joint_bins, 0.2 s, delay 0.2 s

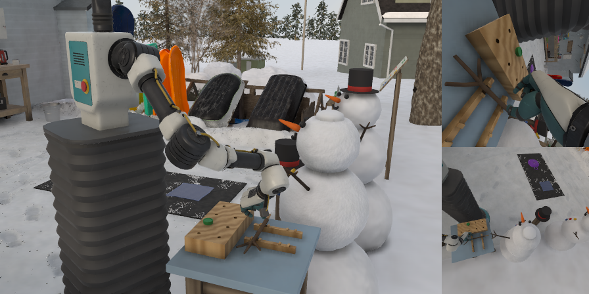R joints -14 52 87 99 -70 -146, 311 -400 821, 55 17 -82, -42 90 -9, 19, tips 15 23 124, 15 70 125, 6 43 74, -10 40 66, -22 39 60. Torso joints 460. Base. Camera -640 -1286 1451, 64 72 -28, 75 -66 0

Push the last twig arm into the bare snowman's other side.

128 128 128 128 128 128 49 128 128 128 128 128 128 128 128 128 128 128 128 128 128 128 128 128 128 128
